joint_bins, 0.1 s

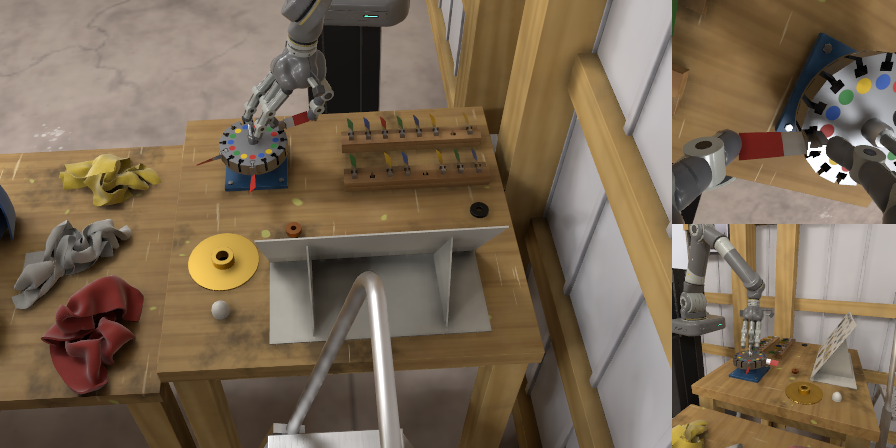R joints 7 15 6 119 -29 51 57, 525 -58 121, 6 -16 -99, 48 -86 16, 68, tips 0 -47 176, 30 94 176, 0 45 178, -30 95 176. Torso joints 749. Base. Camera 1717 162 1217, -63 -7 -77, -8 100 -3

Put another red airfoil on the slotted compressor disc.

127 129 127 130 126 124 131 89 128 128 128 128 128 128 128 128 128 128 128 128 128 128 128 128
